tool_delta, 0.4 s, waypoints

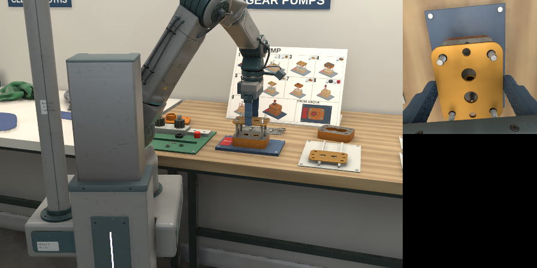R 155 402 1400, 0 100 0, -32 0 -95, 84. Camera 492, 0 31 95, 100 1 0

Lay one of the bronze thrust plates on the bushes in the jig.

R500500510500500500490
